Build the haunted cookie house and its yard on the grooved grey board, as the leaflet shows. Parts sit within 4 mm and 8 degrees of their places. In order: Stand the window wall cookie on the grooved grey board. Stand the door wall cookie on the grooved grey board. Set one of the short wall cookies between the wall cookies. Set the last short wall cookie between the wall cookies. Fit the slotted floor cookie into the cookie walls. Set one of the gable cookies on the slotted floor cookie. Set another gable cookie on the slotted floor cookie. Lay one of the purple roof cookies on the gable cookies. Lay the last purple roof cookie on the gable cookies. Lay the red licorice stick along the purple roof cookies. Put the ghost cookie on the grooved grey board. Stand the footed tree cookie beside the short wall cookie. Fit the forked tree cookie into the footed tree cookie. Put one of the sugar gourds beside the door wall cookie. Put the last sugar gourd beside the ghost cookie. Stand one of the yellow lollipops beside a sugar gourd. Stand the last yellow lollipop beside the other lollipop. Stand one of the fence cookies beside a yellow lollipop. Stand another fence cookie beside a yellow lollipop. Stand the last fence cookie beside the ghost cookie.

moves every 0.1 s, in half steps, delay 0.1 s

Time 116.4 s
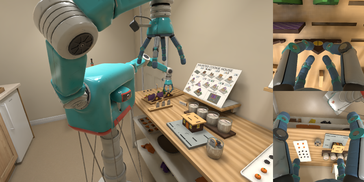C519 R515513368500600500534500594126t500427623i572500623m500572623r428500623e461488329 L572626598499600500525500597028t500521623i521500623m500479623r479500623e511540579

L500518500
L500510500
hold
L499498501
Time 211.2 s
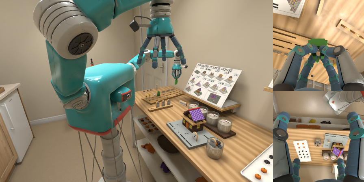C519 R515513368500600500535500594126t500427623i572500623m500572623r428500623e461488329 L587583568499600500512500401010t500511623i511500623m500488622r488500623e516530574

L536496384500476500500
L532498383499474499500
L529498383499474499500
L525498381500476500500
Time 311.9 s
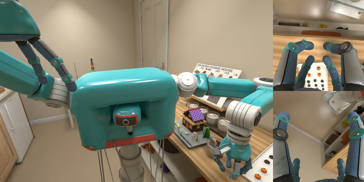C519 R452513304501600500597500523126t500427623i572500623m500572623r428500623e390488328 L572604346500600500405500532029t500521623i521500623m500479623r479500623e626550394

B473500501
B465501499
B456501502
B449501506
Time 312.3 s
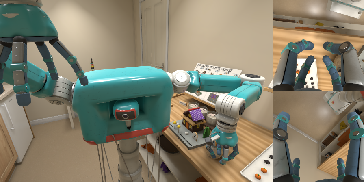C519 R451513317500600500597500525126t500427623i572500623m500572623r428500623e388488341 L570605362500600500405500530029t500521623i521500623m500479623r479500623e623550412

B443501510
B438501513
B434501516
B431502518
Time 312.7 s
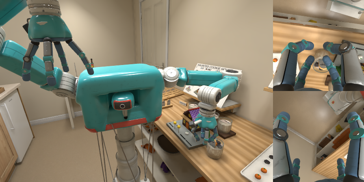C519 R447513342500600500596500528126t500427623i572500623m500572623r428500623e383488364 L565605390500600500404500527029t500521623i521500623m500479623r479500623e616550442

B429502520
L500498503 B428501524
B428501525
B430502523
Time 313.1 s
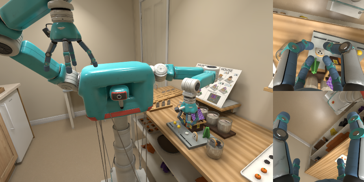C519 R442513371500600500595500531126t500427623i572500623m500572623r428500623e378488390 L558605424500600500403500524029t500521623i521500623m500479623r479500623e607550477

R500498500 B432502524
B436501527
B439501528
B445501527
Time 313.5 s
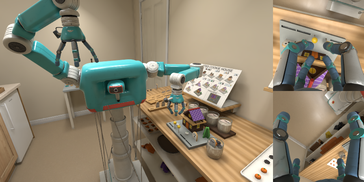C519 R436513397500600500594500534126t500427623i572500623m500572623r428500623e371488414 L550605453500600500402500521029t500521623i521500623m500479623r479500623e598550508

B450501528
B456500528
B464500526
B471501523
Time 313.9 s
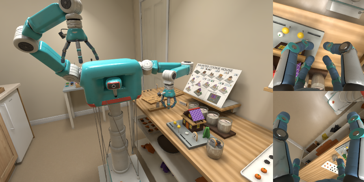C519 R432513414500600500593500537126t500427623i572500623m500572623r428500623e367488429 L544605474500600500402500518029t500521623i521500623m500479623r479500623e590550530

B479501521
B487501520
L500498500
hold
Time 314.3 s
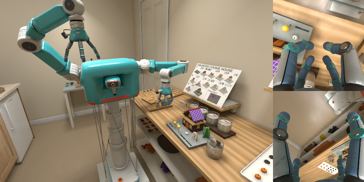C519 R433513420500600500592500540126t500427623i572500623m500572623r428500623e367488432 L543605483500600500401500514029t500521623i521500623m500479623r479500623e587550541

L500498497
hold
hold
R498496504
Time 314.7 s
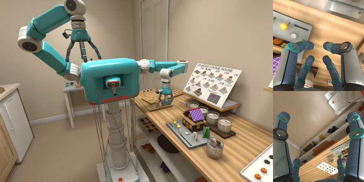C519 R434513420500600500591500541126t500427623i572500623m500572623r428500623e368488431 L543605484500600500401500514029t500521623i521500623m500479623r479500623e587550541

hold
hold
hold
B500500500
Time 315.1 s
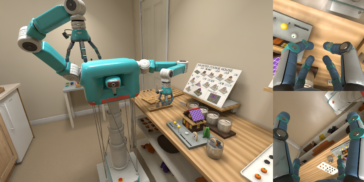C519 R434513419500600500591500541126t500427623i572500623m500572623r428500623e368488431 L543605483500600500401500514029t500521623i521500623m500479623r479500623e587550541

Le500520503
Le496540498
Le494558500
Le490566498
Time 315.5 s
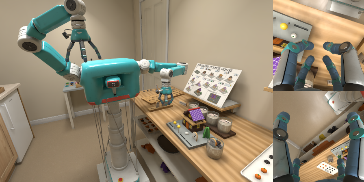C519 R434513419500600500591500541126t500427623i572500623m500572623r428500623e368489431 L543605483500600500401500514029t500521623i521500623m500479623r479500623e587558541

Le486570496
L500498503e482574495
Le478576490
Le475570487
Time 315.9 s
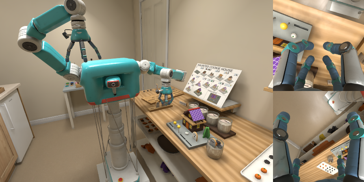C519 R434513419500600500591500541126t500427623i572500623m500572623r428500623e368489431 L543605483500600499401500514029t500521623i521500623m500479623r479500623e583573540

Le482544492
hold
hold
L501496501
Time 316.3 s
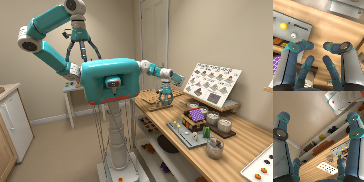C519 R434513419500600500591500541126t500427623i572500623m500572623r428500623e368488431 L543605483500600500401500514029t500521623i521500623m500479623r479500623e580579539

L505478509500498500500e511474506
L512462519500494500500e522444521
L533466546500488500500e529410574
L553478568500480500500e519394617
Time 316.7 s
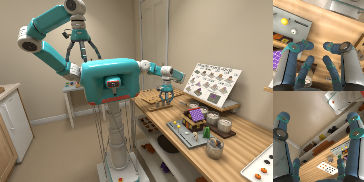C519 R434513419500600500591500541126t500427623i572500623m500572623r428500623e368488431 L547599488500600500400500509029t500521623i521500623m500479623r479500623e584568546

L553490571500480500500e502414619
L543494560500484500500e489428599
L538498554500486500500e480436585
L537498553500486500500
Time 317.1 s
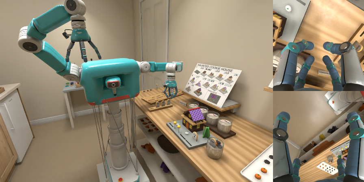C519 R434513419500600500591500541126t500427623i572500623m500572623r428500623e368488431 L557598501500600500400500496029t500521623i521500623m500479623r479500623e583551569

L538498557500486500500
L541498560500484500500
L544498568501482499500e460544576
L549498582501478499500e449522586
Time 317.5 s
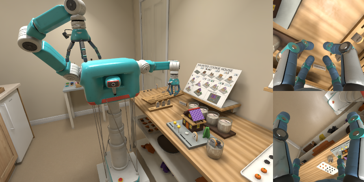C519 R434513419500600500591500541126t500427623i572500623m500572623r428500623e368488431 L566598514500600499401499484029t500521623i521500623m500479623r479500623e576556585

L553498595501474499500e438496596
L553498601501474499500e433494590
L551496602501474499500e431512576
L550496603501474499500
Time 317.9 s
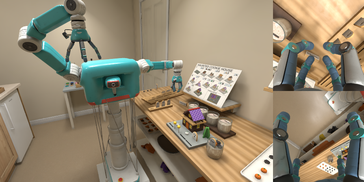C519 R434513419500600500591500541126t500427623i572500623m500572623r428500623e368488431 L577598535500600499406500466029t500521623i521500623m500479623r479500623e561557604

L547498603500474500500
L542500604500474500500
L538498605503474500500
L535498605503474500500
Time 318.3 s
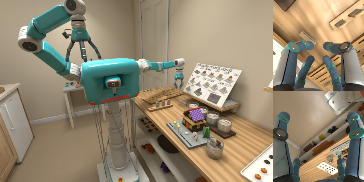C519 R434513419500600500591500541126t500427623i572500623m500572623r428500623e368488431 L586598557500600499414499448029t500521623i521500623m500479623r479500623e547562615

L533498605501474499500
L530498605500474500500e451514523
L527498608500474500500e455512519
L524498608500474500500
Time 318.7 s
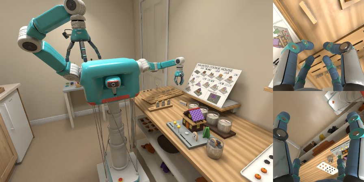C519 R434513419500600500591500541126t500427623i572500623m500572623r428500623e368488431 L593598580500600499426499433029t500521623i521500623m500479623r479500623e536564620

L520498609501474499500
L518498610501474499500
L514498608501474499500
L511498611500474500500
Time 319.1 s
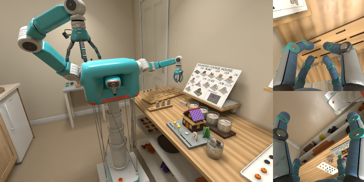C519 R434513419500600500591500541126t500427623i572500623m500572623r428500623e368488431 L597598603500600500441500419029t500521623i521500623m500479623r479500623e530562623

L508498611500474500500e487490506
L507498609500474500500e493492504
L504498609503474500500e500488503
L501498609503476500500
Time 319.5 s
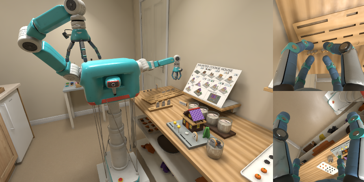C519 R434513419500600500591500541126t500427623i572500623m500572623r428500623e368489431 L599598627500600500458500409029t500521623i521500623m500479623r479500623e528559624

L498504609500476500500
L497518605500478500500e516498494
L497542586501480499500e522526488
L499576552501488499500e515544487
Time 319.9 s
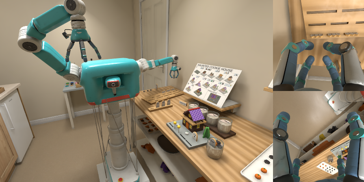C519 R434513419500600500591500541126t500427623i572500623m500572623r428500623e368488431 L598603649500600500473500404029t500521623i521500623m500479623r479500623e531559623

L500598524500494500500e508548485
L500604508e508550485
L501590501e504544483
L500566500e505532488
